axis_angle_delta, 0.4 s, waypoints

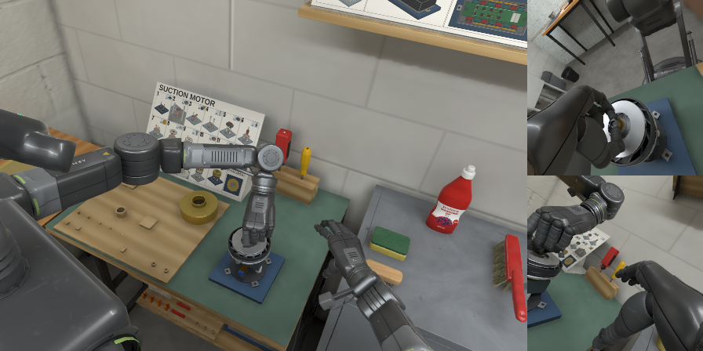R 554 -190 152, 34 55 -76, 50 58 64, 96, tips 15 -12 123, 21 106 124, 4 106 125, -13 107 122, -28 104 102. L 476 -24 129, 0 0 -100, 87 49 0, 2, tips 17 -34 106, 19 -57 108, 6 -45 62, -10 -43 56, -22 -42 50. Base. Camera -24 -387 868, 63 43 -64, 61 -79 7

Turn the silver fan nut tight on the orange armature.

right position: 0.0 0.0 0.0; thumb: 0.0 0.0 0.0; ring: 0.0 0.0 0.0
left position: 0.2 0.1 0.0; rotation: 0.00 0.00 1.00 22.1; gripper: 0.6; thumb: 0.0 0.4 0.0; index: 0.0 -0.3 0.0; middle: 0.0 0.0 0.0; ring: 0.0 0.0 0.0; little: 0.0 0.0 0.0
base: 0.0 0.0 0.0
